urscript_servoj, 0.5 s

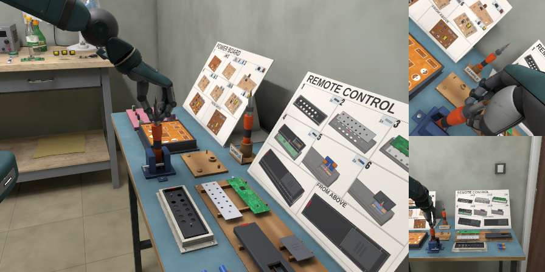R joints -20 0 117 26 -3, 511 176 161, 1 -3 -100, 93 37 0, 7, tips 10 35 123, 26 59 125, 6 57 124. Torso joints 492. Base. Camera 614 -568 431, 2 92 -40, 100 -1 2
servoj([-0.3457, -0.0047, 2.0429, 0.4523, -0.0482])
rq_move(235)
set_thumb([0.010, 0.035, 0.123])
set_index([0.026, 0.059, 0.125])
set_middle([0.006, 0.057, 0.124])
set_torso([0.492])
set_base([0.000, 0.000, 0.0000])

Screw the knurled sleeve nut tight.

servoj([-0.3246, -0.0254, 2.0837, 0.4169, 0.2503])
rq_move(255)
set_thumb([0.024, 0.063, 0.111])
set_index([0.021, 0.041, 0.117])
set_middle([0.005, 0.043, 0.117])
